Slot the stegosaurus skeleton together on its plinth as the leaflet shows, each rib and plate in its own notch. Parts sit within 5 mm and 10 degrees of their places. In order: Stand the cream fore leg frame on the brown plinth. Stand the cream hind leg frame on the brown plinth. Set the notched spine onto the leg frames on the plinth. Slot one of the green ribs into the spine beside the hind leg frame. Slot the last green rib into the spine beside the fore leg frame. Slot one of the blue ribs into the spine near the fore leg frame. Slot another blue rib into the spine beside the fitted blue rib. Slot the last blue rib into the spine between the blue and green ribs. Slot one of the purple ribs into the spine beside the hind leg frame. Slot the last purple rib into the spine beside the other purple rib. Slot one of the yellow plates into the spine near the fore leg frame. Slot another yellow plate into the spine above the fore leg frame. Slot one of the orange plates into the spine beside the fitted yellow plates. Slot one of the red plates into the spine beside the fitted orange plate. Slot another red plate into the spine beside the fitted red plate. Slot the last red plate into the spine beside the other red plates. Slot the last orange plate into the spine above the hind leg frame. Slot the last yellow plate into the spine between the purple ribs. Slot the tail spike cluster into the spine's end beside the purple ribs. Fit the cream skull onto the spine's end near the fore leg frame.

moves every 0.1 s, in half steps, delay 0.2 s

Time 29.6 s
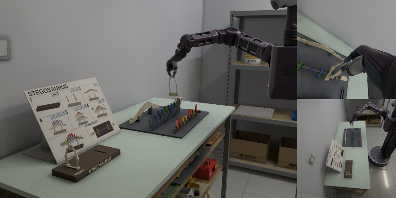C513 R533558646505600495426507567004t513529604i514553605m506537553r492536547l482535543e614505650

hold
B502504502
B507512506
B512522511
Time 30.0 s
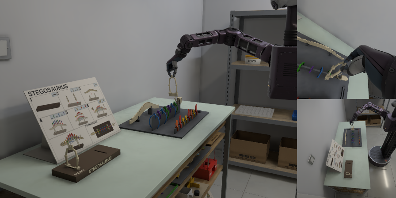C513 R533558645505600494426508566004t514529604i514553605m506537552r492536547l482535543e614505650

B516530515
B520538519
B524545522
B527552526
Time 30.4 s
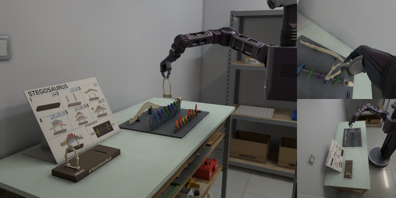C513 R522558633505600494424508564004t514529604i514553605m506537552r492536547l482535543e605505642

B529556528
B531560530
B532563531
B533564532
